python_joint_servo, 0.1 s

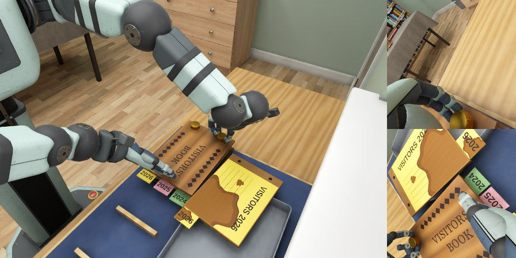R joints 94 7 57 107 7 31 82, 432 180 146, 21 98 -3, 33 -10 -94, 25, tips 46 87 62, 22 121 81, 3 129 86, -14 119 85. L joints 94 1 -2 46 61 -75 99, 492 339 68, -1 0 -100, 92 -40 -1, 23, tips 13 -22 104, 20 -58 105, 5 -57 105, -8 -34 55. Torso joints 729. Base. Camera 717 -154 595, -40 61 -68, 84 55 1
right.servo_j([1.634, 0.120, 1.000, 1.862, 0.123, 0.534, 1.432])
right.gripper.move(0.025)
right.move_thumb(0.046, 0.087, 0.062)
right.move_index(0.022, 0.121, 0.081)
right.move_middle(0.003, 0.129, 0.086)
right.move_ring(-0.014, 0.119, 0.085)
left.servo_j([1.644, 0.012, -0.029, 0.808, 1.069, -1.308, 1.724])
left.gripper.move(0.023)
left.move_thumb(0.013, -0.022, 0.104)
left.move_index(0.020, -0.058, 0.105)
left.move_middle(0.005, -0.057, 0.105)
left.move_ring(-0.008, -0.034, 0.055)
torso.move(0.729)
base.move(0.000, 0.000, 0.000)

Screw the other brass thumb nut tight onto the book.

right.servo_j([1.627, 0.119, 0.996, 1.858, 0.121, 0.528, 1.431])
right.gripper.move(0.027)
right.move_thumb(0.047, 0.087, 0.062)
right.move_index(0.022, 0.122, 0.080)
right.move_middle(-0.001, 0.133, 0.080)
right.move_ring(-0.014, 0.121, 0.082)
left.servo_j([1.730, 0.034, 0.090, 0.987, 1.080, -1.041, 1.608])
left.gripper.move(0.005)
left.move_thumb(0.014, -0.033, 0.101)
left.move_index(0.019, -0.050, 0.103)
left.move_middle(0.005, -0.052, 0.104)
left.move_ring(-0.008, -0.034, 0.052)
